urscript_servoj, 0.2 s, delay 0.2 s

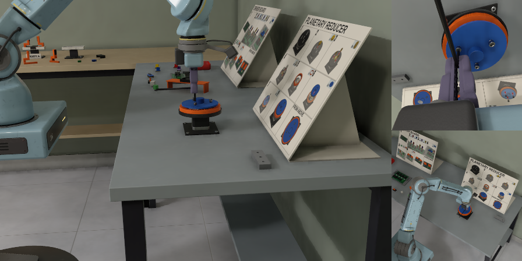R joints -16 44 -50 100 22 65 113, 557 -146 113, 0 0 -100, 0 100 0, 3. Torso joints 416. Camera 469 -1267 349, 8 95 -29, 100 -9 -2
servoj([-0.2847, 0.7623, -0.8732, 1.7509, 0.3888, 1.1319, 1.9679])
rq_move(243)
set_torso([0.416])

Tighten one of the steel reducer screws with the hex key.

servoj([-0.1272, 0.6695, -0.6102, 1.7386, 0.2049, 1.0312, 1.2793])
rq_move(255)
